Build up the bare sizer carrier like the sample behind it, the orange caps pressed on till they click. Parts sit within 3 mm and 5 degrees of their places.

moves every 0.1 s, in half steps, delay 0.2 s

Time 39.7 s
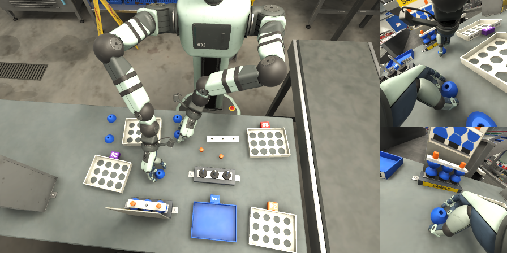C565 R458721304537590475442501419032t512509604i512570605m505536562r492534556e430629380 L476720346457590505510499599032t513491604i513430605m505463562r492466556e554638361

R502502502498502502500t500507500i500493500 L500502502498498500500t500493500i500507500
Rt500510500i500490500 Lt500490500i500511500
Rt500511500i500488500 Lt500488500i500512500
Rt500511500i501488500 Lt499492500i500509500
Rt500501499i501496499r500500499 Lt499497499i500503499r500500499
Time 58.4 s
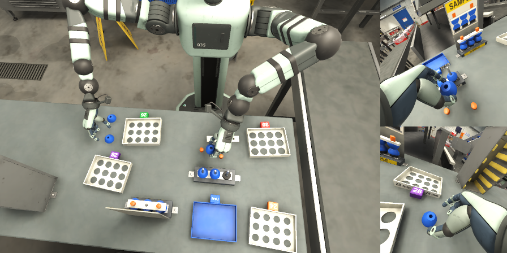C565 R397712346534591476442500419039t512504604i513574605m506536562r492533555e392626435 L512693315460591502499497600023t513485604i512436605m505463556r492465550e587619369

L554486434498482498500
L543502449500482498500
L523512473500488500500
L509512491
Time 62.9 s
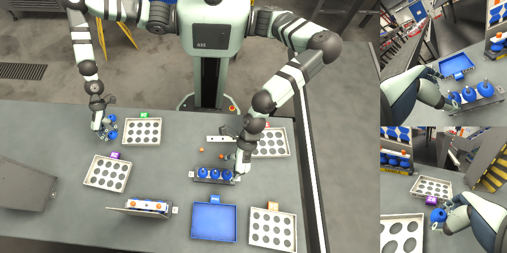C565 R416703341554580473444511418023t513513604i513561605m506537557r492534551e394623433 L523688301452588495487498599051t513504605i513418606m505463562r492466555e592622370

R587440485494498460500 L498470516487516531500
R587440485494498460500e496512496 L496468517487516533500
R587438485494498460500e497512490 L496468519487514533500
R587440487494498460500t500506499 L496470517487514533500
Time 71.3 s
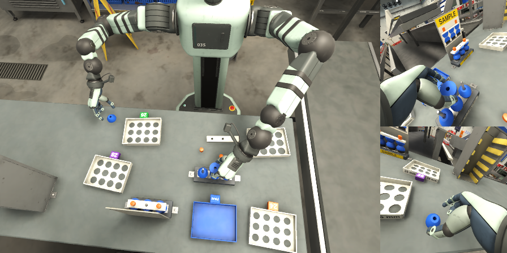C565 R397712370534591477442501418039t513503604i512574605m506536563r492534556e395678467 L511691300461590517544502590022t514486604i513440605m505462552r492464547e581622367

hold
hold
hold
hold
hold
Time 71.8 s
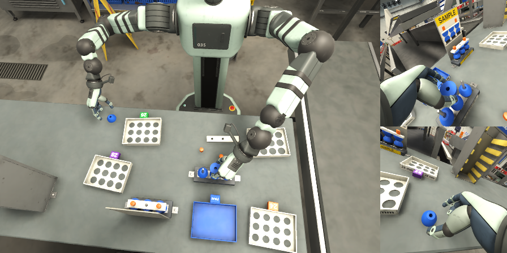C565 R396713371533592477442500418039t513503604i512574605m506536563r492534556e396678467 L511691300461590517544502590022t514486604i513440605m505462552r492464547e581622367

R504498500
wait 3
R504502502t499503500i500497500 L504502502
R508512499t500502500i501498500 L506512503
R512524495t500507500i501494500m500500499r500500499 L506520503500500498500
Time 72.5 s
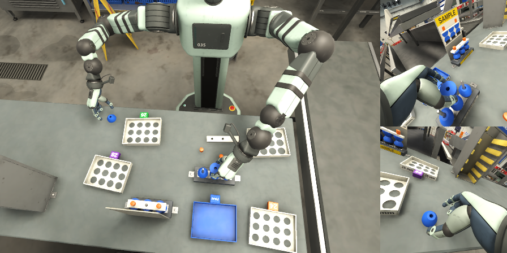C565 R396713370533592477442500418039t513504604i512574605m506536563r492534556e396678467 L511691300461590517544502590022t514486604i513440605m505462552r492464547e581622367

R515530492t500502500i500499500m499500500r499500500 L504522502
R513528493500502500500t500501500i500498500r499500500 L502526502
R512520497t500501500r500500501 L502534502
R508512499t500501500r501500500 L502532504
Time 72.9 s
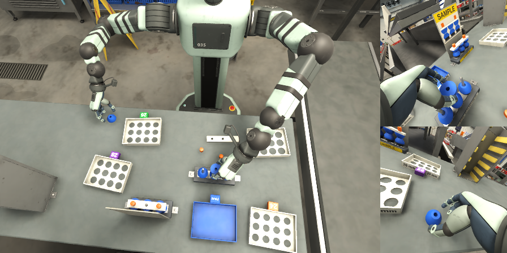C565 R398718369533592477442500419033t513508604i513570605m505536562r491534555e396679467 L512696300462591517544501590022t514486604i513440605m505462552r492464547e581624366

L502524502
R502502502 L502516504
R502500502i500501500 L502508502
hold
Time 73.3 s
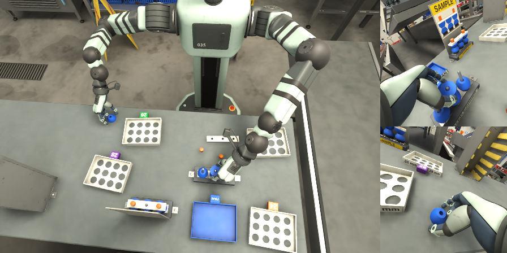C565 R399721368533592477441500419032t513508604i513570605m505536562r492534555e396680467 L512702300462591517544501590022t514486604i513440605m505462552r492464547e581627364

L502500502
hold
hold
R502500502502500500500t500504500i500497500 Lt500494499i501506499
R502502502502498500500t500507500i500493500 L502500502t500501500i500501500
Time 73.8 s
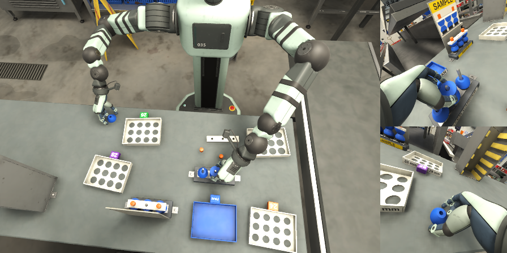C565 R399721368533591477441501419032t513509604i513570605m505536562r492534555e396680467 L512703300462591517544501590022t514486604i513440605m505462552r492464547e581627364

R502502502502498500500t500510500i500490500 Li500499500
Rt500511500i500488500
Rt500510500i500488500 Lt500501500i500499500
Rt500500499i500497499 Li500499500
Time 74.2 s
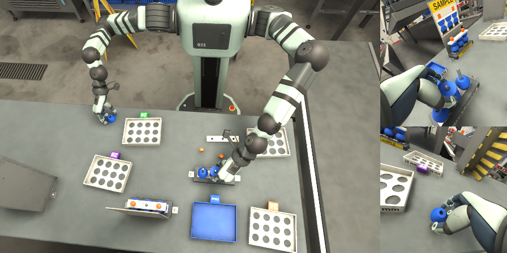C565 R399720368533592478442501419022t513516605i513565606m505536562r492534555e395679466 L512703300462591517544501590025t514488604i513438605m505462552r492464547e581627364

R504496502t500504498i500492498m501500498r500500499 L502490502t500505500i500495500
R504478502t500509497i501488497m501500497r500500497 L502474502t500507500i500490500m500501504r500501504
R516454496499500494500 L502448504498500504500t499509500i499488500m500501505r500502505
R537434488496500484500t501512498i501489498m500500497 L503422506499502510500t499510500i499488500m500500505r500502506
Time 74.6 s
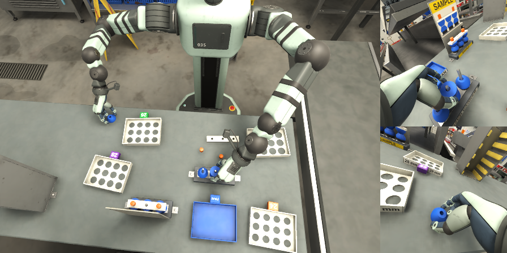C565 R400719368533592479442502418021t513516604i513563605m505536561r492534554e395678466 L512701300462591518544501590031t514492604i513433606m505462553r492464548e581626365

R558428478495500474500i501489498m500500497r500500498 L505420512498504518500t500511500i500489500m500500505r500501504
R571434471495498468500r500500498 L508438515499504528500t500507500m500500505r500500503
R579440466494498464500m500500497r500500498 L508456517498506536500t500503500r500500502
R583444463496498464500r500500498 L508462517498506538500
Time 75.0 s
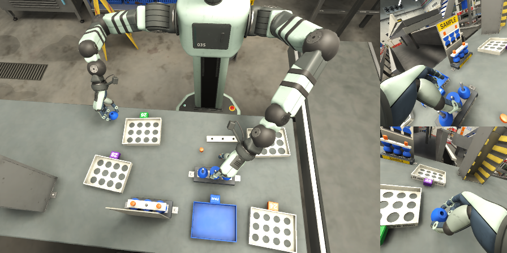C565 R410705364548584476443509418021t513516604i513563605m506536557r492534551e391672460 L512686302451586517545508589051t513504605i513418606m505463560r492466554e588622369

R581444464494498464500 L506464517498506538500
R581444466494500462500m500500498r500500498 L506464519498506536500
R581444468494500462500 L504466522498508536500
R581442468494498464500 L504464520498508538500
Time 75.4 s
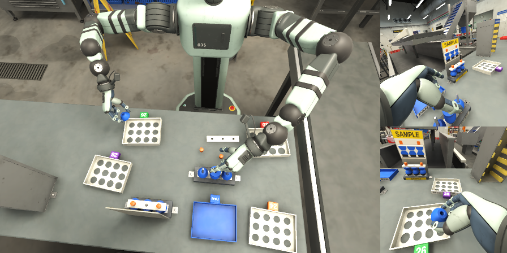C565 R430692355571565474449522417021t513517604i513563605m506536554r492534549e388664453 L513677306428567519545524586051t513504605i513418606m505463562r492466555e599628371

R581444468492498465500m500501499r500501499 L506466517498506538500
R581446466492500463500 L506466517498506536500
R583446465494500462500 L504466518498506536500
R583446467494498462500 L504466520498506536500
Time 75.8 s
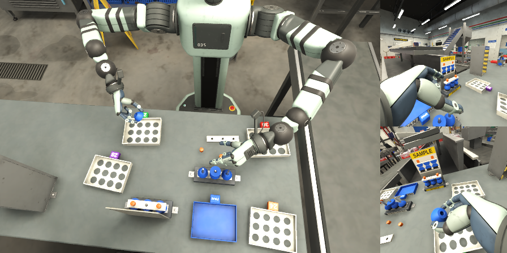C565 R446681348584546472456530416021t513517604i513563605m506537553r492535548e387654445 L513670309415549521542535584051t513504605i513418606m505463562r492466555e606636372

R581446468494498464500r499501499 L504466518498506538500
R581444468494500464500 L502466518498508538500
R583444465492500463500 L504466518498508536500
R583446465492498463500 L504466518498506536500
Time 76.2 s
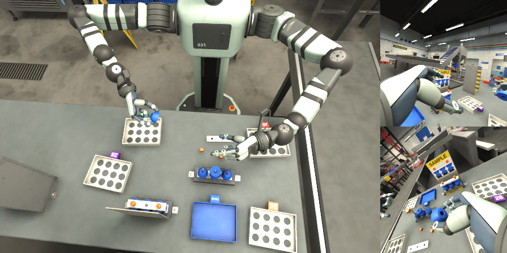C565 R463669340593521472465538414021t513517604i513563605m505537553r491535547e388641434 L513662312406525525534547581051t513504605i513418606m505463562r492466555e608645371

R583446465494498462500 L502466520498506538500
R585444467494498462500 L500466520498506538500
R585444467492500463500 L500466520498506536500
R585444467492500465500 L500466520498508536500
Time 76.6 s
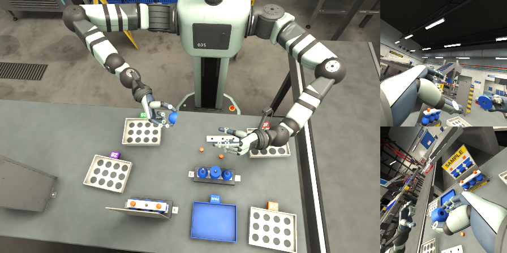C565 R483655331596491473479542412021t513517604i513563605m505537553r491536547e394632418 L514653316405496530522558579051t513504605i513418606m505463562r492466555e607654370

R581448470495500466500 L500466518498508536500
R574452472495498468500 L498466518498506536500
R554464480496498476500 L498472516497504528500
R529478491499500486500 L499482512498504518500
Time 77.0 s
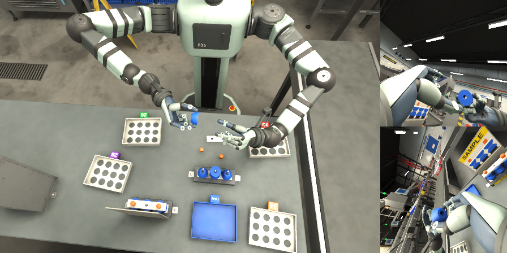C565 R498645325592470474488543410021t513517604i513563605m505537553r491536547e405630401 L514646319409475534512563577051t513504605i513418606m505463562r492466555e602662368

R510490499499502494500 L501490508499502510500
R502496502 L499496506
hold
L500498502
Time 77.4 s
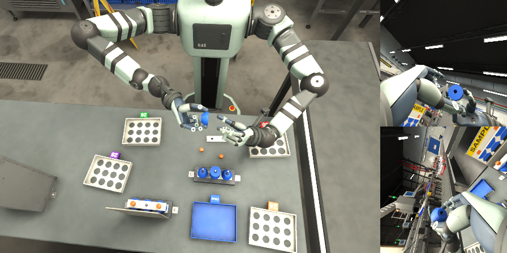C565 R502642324589464474491543410021t513517604i513563605m505537553r491536547e408630397 L514644321413468536508564576051t513504605i513418606m505463562r492466555e600665367

hold
L492496503t500496500i500503500
L479494506500502502500t500493500i500506500
L467490509500504502500t500490500i500509500
L461488512500504502500t500490500i500510500
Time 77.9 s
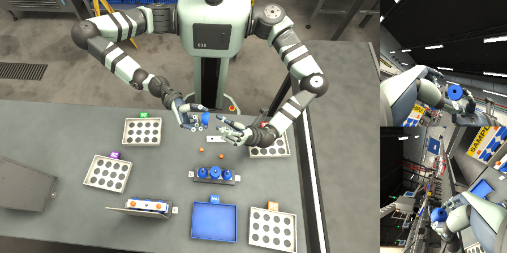C565 R502642323589464474491543410021t513517604i513563605m505537553r491536547e408630397 L512643321413467536508564576046t513501605i513421606m505463562r492466555e598665367

L467488513t500489500i500510500
L481492512t500490500i500510500
L495496507t500491500i500510500
Lt500491500i500511500
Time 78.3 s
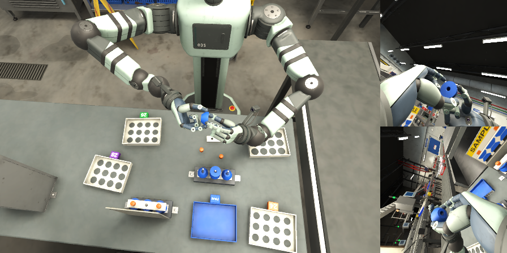C565 R501642323589464474491543410021t513517604i513563605m505537553r491536547e408630397 L505641323414466538508564576026t513487605i513435606m505463562r492466555e595665365

Lt500504500
Lt500499499i500505498
Lt500494499i501509498m500500498r500500498
Lt500488498i501511497m500500497
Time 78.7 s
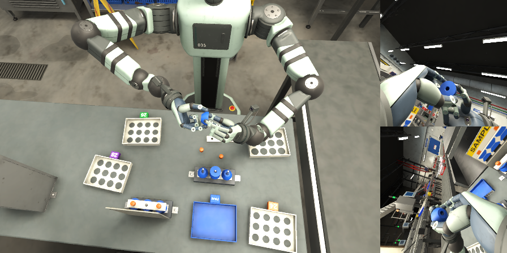C565 R502642324589464474491543410021t512517604i512563605m505537553r491536547e408630397 L505641323414466538508564576025t513488605i513440606m505463562r492466555e595665365

Lr500500497
Rt501505499i501494499 Lt500487498i501513497m500500497
R500498504t501500500i500499500 L502500502t501488498r500500498
R498498504t500499500i500501500 Lm500500497r500500498
Rt500499500 Lt501490499i502511498r500500498
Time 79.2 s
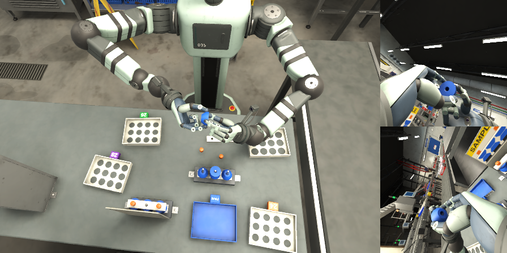C565 R501642324589464473491543410022t513516604i512564605m505537553r491536547e408630397 L505641323414466538508564576022t513486604i512440605m505463557r492466552e594665365

Ri500501500 Lt500494500i501507499m500500498r500500498
Rt500498500 Lt500495500i501506499m500500498r500499498
R492504505t500494500i500504500 L510502499m500500499r500499499
R479510508t500491500i500508500m500499504r500499504 L523506494t500493499
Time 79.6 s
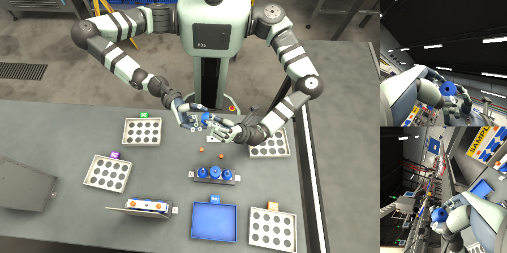C565 R501642324589464474491543410024t512515604i512566605m505537553r491536547e407630397 L505642323414466538509564576024t513488605i513440605m505463555r492466549e595665365

R459518516498498504500t500491500i500508500m500499506r501498505 L537516486501496494500m500500501
R444528524496494517500t500493500m500499506r500499506 L542528480506492483500
R443532530495492527500m500500505r500499505 L536532480509488475500
R451530529493490531500 L525530485511486471500
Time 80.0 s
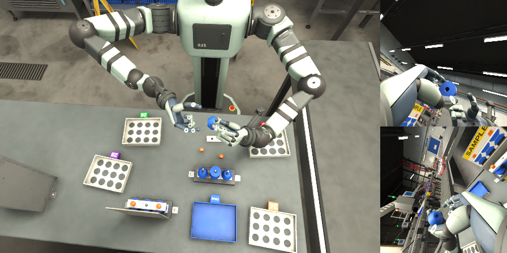C565 R492648327593470476490540409037t512505604i512574605m505536559r491534553e402632403 L513647318410472533510561579023t513487605i513440605m505463555r492465549e599664367

R460526526494490535500m500500502 L515528488513484469500
R462526524494490535500 L511528487513484467500
R462528524494490535500m500500501 L511528487513484467500
R462528524494490537500 L511528487511484467500
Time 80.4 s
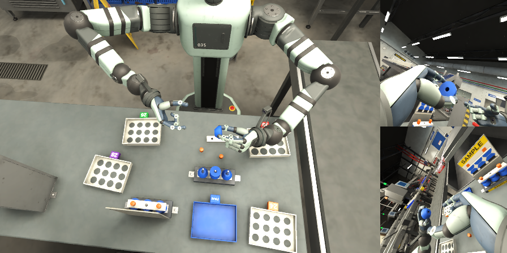C565 R483654333598493484488533406039t512504604i512574605m505536562r491533555e396632414 L515654315403491521514551585023t513487605i513440605m505463555r492465549e608656371

R464526526492490535500 L509526489511484469500
R466526526492490535500 L509526489513484469500
R466528526494490535500 L509526487513484469500
R464526526494490535500 L509526487513484469500
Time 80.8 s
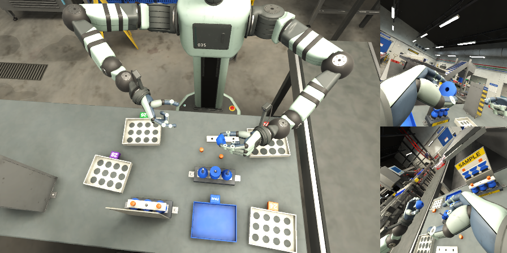C565 R476661338598518491487524404039t512504604i512574605m505536562r491533555e393632423 L517660311401513510514539591023t513487605i513440605m505463556r492465549e614647375

R464526526494490537500r500500501 L509528487513486467500
R466526526494490537500 L507526489511486467500
R466526526494490535500 L507526489511484469500
R466526524494488535500 L507526487513484469500
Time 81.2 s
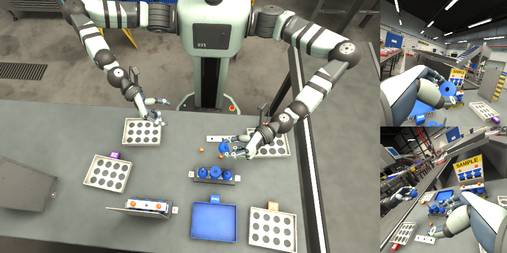C565 R469667342592539496489518402039t512504604i512574605m505536562r491533556e391632429 L519666308405532502512529595023t513487605i513440605m505463555r492465549e615639378

R466528526494488535500e495506515 L507526487513484467500e486468497
R466528526494490535500 L509526485511484467500e479468494
R467526528494490537500 L507528487513484467500
R468526525494490537500e495510511 L507528487513484469500
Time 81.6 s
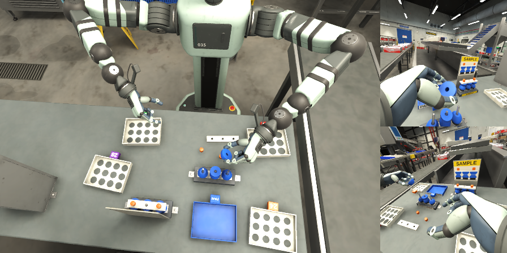C565 R461674348579561501493510401039t512504604i512574605m505536562r491533556e390634433 L520673305416554495506518598023t513487605i513440605m505463556r492465549e612632378

R468528525492490535500e497514508 L507526485513484469500
R468530525494490535500e493520509 L507526485511484467500
R471528527494490535500 L505528487511486467500
R471526527493490533500 L505530489513484469500
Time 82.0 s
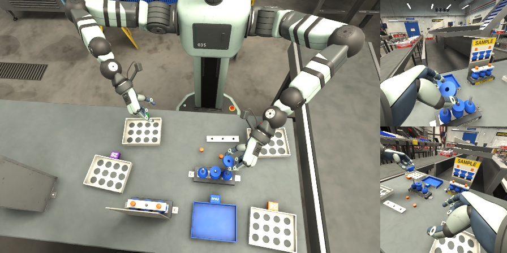C565 R454681353560580502499504400039t512504604i512574605m505536562r491533556e389637436 L522680301432572492498509600023t513487605i513440605m505463556r492465549e604624375

R476520521495492527500 L503530494513484469500
R485514514498496518500 L502528496511484469500
R495506509499498510500e500504496 L500522498507488475500
L500514500504492483500
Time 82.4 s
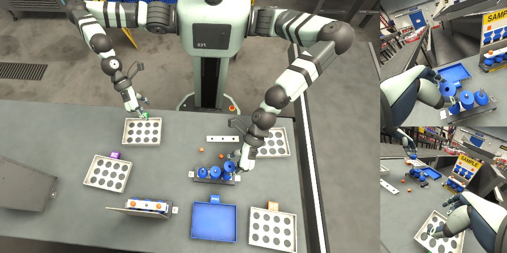C565 R448686357544590502504500400039t512504604i512574605m505536562r491533556e388640438 L523687299451587493487501599023t513487605i513440605m505463556r492465549e591618372

L502506502503496492500
hold
hold
hold
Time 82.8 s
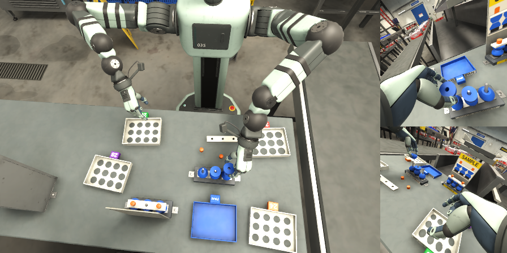C565 R448687357542591502504500400039t512504604i512574605m505536562r491533556e388640438 L523689299458591493483500599023t513487605i513440605m505463556r492465549e586617371

hold
L500506502
L502514500502500500500
L502522500
L502524502
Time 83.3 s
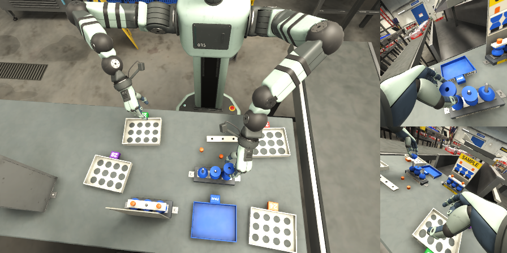C565 R448686357542591502504500400039t512504604i512574605m505536562r491533556e388640438 L523690299458591493484500599023t513487605i513440605m505463556r492465549e585618370

L502530502
L502540502
L502542504
L502532502
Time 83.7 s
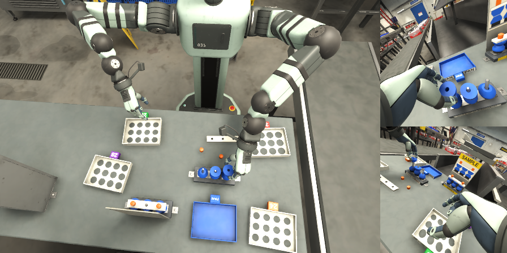C565 R448686357542591502504500400039t512504604i512574605m505536562r491533556e388640438 L523698299459591494484499599023t513487605i513440605m505463556r492465549e585621368

L502520502
L502508502
L502502504
hold
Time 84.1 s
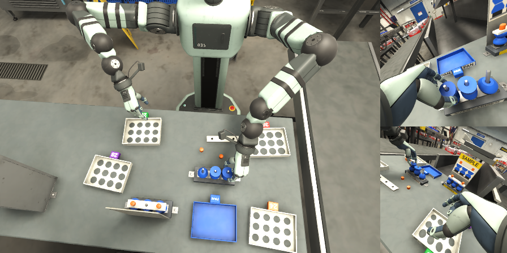C565 R448687357542591502504500400039t512504604i512574605m505536562r491533556e388640438 L523703299458591494484499599023t513487605i513440605m505463556r492465549e584624367

hold
hold
Lt500497500i500503500
L502500502t499500500i500500501
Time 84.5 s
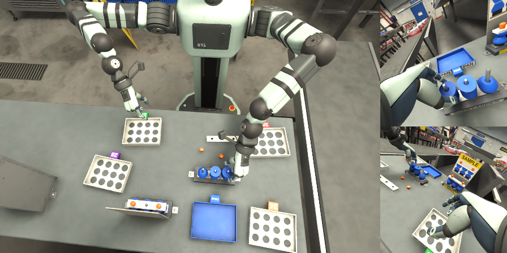C565 R448686357542591502504500400039t512504604i512574605m505536562r491533556e388640438 L523703299458591494484499599023t513487605i513440605m505463556r492465549e584624367

Lt500501500i500499500
Lt500501500
Lt500501500i500499499
L502500502t500501500i500499500
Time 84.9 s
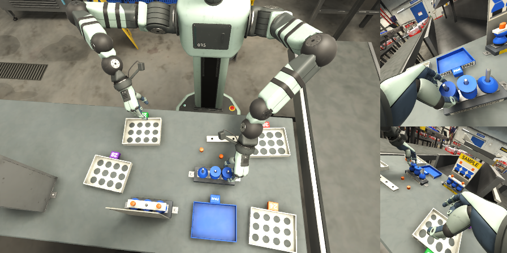C565 R448686357542591502504500400039t512504604i512574605m505536562r491533556e388640438 L523703299458591494484499599025t512489605i513439606m505463556r492465549e584624367

L502490502t500505500i500495500
L502470502t500507500i500490500m500500503r500501503
L503446512500504500500t500508500i500489500m500500505r500501505
L507428527500508500500t500505500m500500505
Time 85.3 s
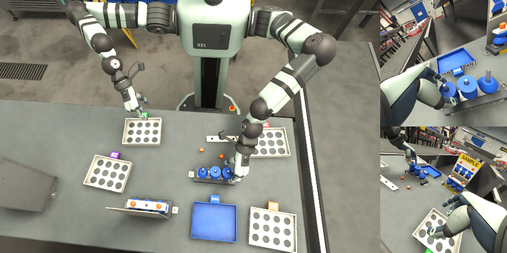C565 R448687357542591502504500400039t512504604i512574605m505536562r491533556e388640438 L523699299458591494484499599034t512494605i513431606m505463557r492466551e584622367

L514434555500516500500t500501500m500500504r500500503
L519460587500526500500r500500502
L523484606500532500500
L525492610500532502500
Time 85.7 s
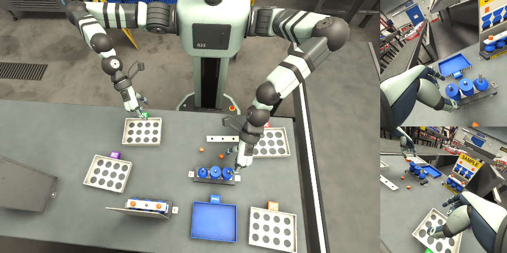C565 R448686357542591502504500400039t512504604i512574605m505536562r491533556e388641438 L526689313458591500498499600039t512497605i513426606m505463562r492466555e593614375

L523492610500532502500
L521492610500534500500
L519492609500532500500
L518492599500530502500
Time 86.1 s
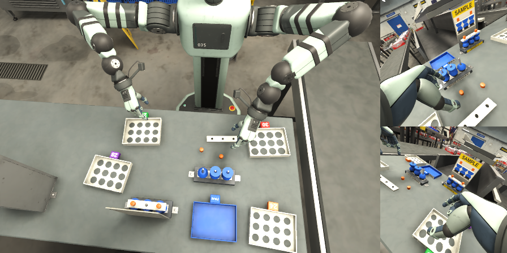C565 R448686357542591502504500400039t512504604i512574605m505536562r491533556e388640438 L530687336459591509522500598039t512496605i513426606m505463562r492466555e609613386

L516494575502522502500
L510496543502514500500
L504498520
L501500506500502500500
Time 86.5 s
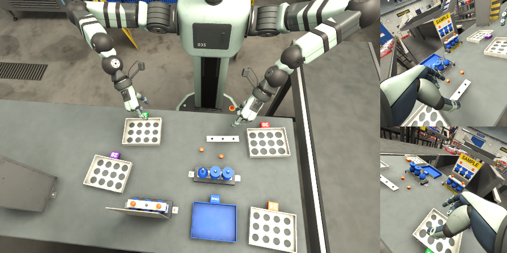C565 R448686357542591502504500400039t512504604i512574605m505536562r491533556e388640438 L533686349460591515535500594039t512496605i513426606m505463562r492466555e619616395

L500500502
hold
hold
B498498500
B492492500
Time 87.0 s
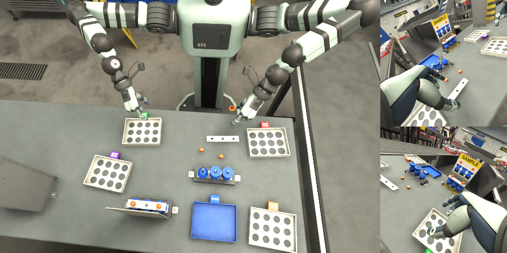C565 R448686357542591502504500400039t512504604i512574605m505536562r491533556e388640438 L533686350460591515536500593039t512496605i513426606m505463562r492466555e619616395

B484484500
B475476500
B467468500
B460462500
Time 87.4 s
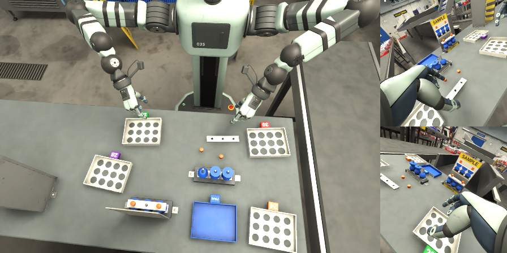C565 R445687361542591502504501400039t512504604i512574605m505536562r491533556e383641445 L530687354460590516536500593039t512496605i513426606m505463562r492466555e614616402

B456457500
B454455500
B452454500
B453455500
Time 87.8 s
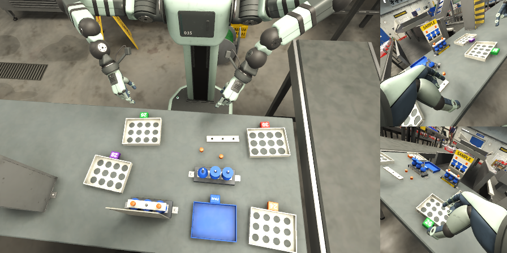C565 R427686384542591502504500400039t512504604i512574605m505536562r491533556e367640464 L512686377460590515536500593039t512496605i513426606m505463562r492466555e598616422

B456457500
B460461500
B465466500
B472473500
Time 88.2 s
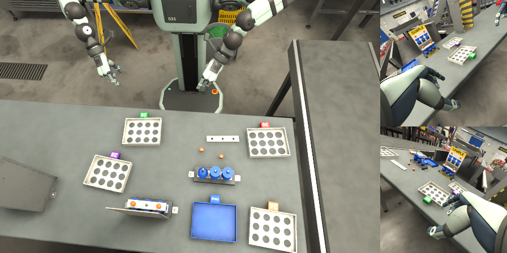C565 R412686402542591502504500400039t512504604i512574605m505536562r491533556e351640484 L497686395460591515536500593039t512496605i513426606m505463562r492466555e582616442

B480481500
B489490500
hold
hold
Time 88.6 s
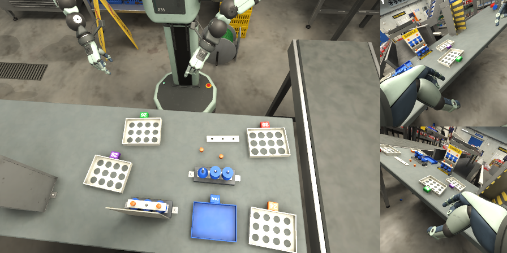C565 R402686415543590502504500400039t512504604i512574605m505536562r491533556e343640494 L487686408461591515536500593039t512496605i513426606m505463562r492466555e574616453

hold
hold
hold
hold
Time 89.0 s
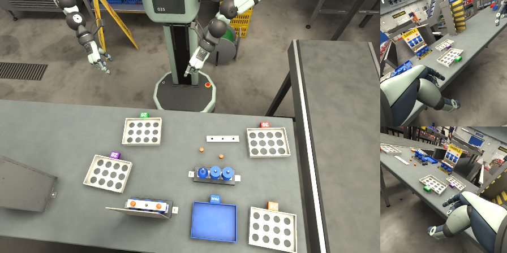C565 R403687413542591502504501400039t512504604i512574605m505536562r491533556e343640494 L488687406460590515536500593039t512496605i513426606m505463562r492466555e574616452

hold
hold
hold
R502502502 L502502502
